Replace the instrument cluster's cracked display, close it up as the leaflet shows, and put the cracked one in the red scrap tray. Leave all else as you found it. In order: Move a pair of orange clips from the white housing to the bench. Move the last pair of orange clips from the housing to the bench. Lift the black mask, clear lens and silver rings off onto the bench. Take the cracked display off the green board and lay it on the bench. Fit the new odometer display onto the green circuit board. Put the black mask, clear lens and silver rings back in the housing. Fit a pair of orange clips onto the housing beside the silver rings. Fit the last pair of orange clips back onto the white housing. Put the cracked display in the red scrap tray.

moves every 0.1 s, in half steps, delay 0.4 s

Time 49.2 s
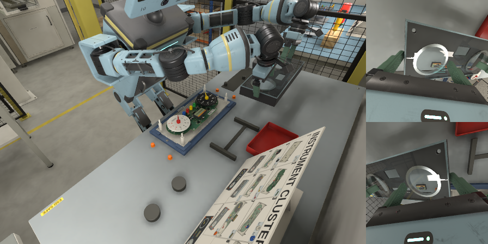C544 R569619419520595523438530427110e483584401 L605619463480595477438469428110e577587539

R449494498e451506447 L426494465
R449494498e451506453 L426496465
R449494498 L426496465
R449496498 L427494466
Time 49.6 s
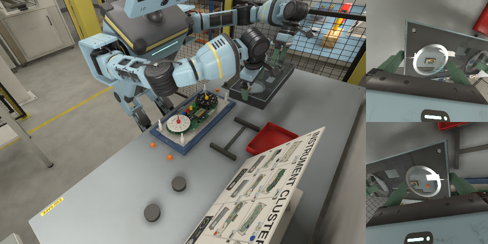C544 R556619414520595523438531428110e472586386 L593619458480595477438469428110e577588541

R449496498 L424496466
R448494497 L424494466e500496489
R448494497 L424494466
R450494497 L426494465
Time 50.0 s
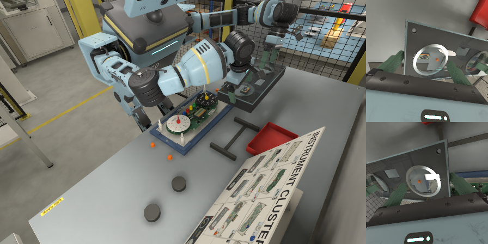C544 R544619410520595523438531428110e461587377 L580619454480595477438469428110e577587540

R450496497 L427496466
R450496497 L427496466
R449494498 L424496466
R449494498 L424494466
